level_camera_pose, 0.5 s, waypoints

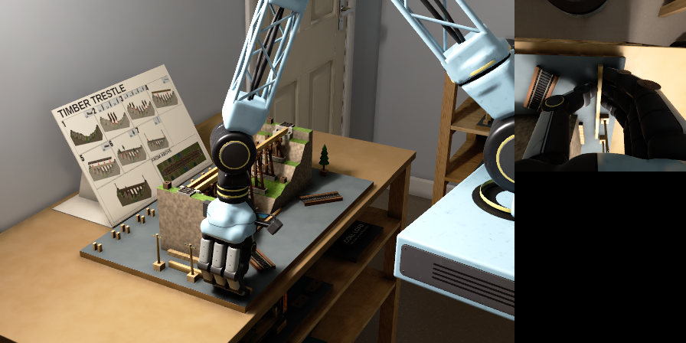R -53 794 1224, -2 100 -2, -52 -3 -86, 5, tips 0 -16 176, 30 12 178, 0 12 178, -30 12 178. Base. Camera 834, 0 42 91, 100 1 0
R487699556498600498448497414005t500500500i500500500m500500500r500500500 B500500500

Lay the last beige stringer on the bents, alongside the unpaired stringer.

R487699556498600498448497414014t500495500i500504500m500503500r500504500
